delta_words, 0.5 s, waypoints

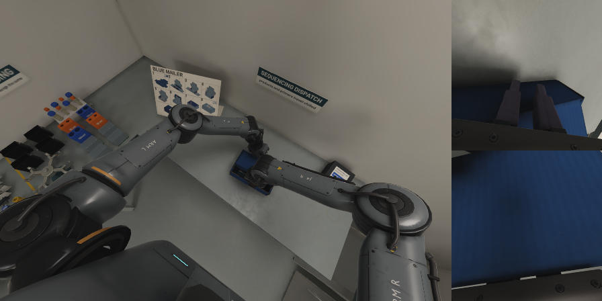R 146 774 161, 9 99 14, 86 0 -52, 22. L 208 802 290, 40 88 -24, 75 -47 -46, 22. Base. Camera 1664, 0 92 39, 100 0 0

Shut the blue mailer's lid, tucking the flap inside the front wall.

R left 2 down 17 near 4 tipaway 4 tipright 2 L left 1 down 1 near 2 tipaway 0 close 1 B500500500
